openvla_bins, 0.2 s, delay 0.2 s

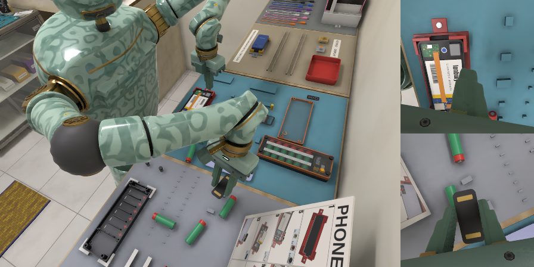R 54 130 571, -15 81 57, -75 -47 46, 30. L 33 -173 820, 9 63 77, 74 48 -48, 0. Base. Camera 610, -9 -63 -77

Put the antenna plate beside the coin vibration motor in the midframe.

128 128 128 128 128 128 67 128 128 128 128 128 128 0 124 155 114
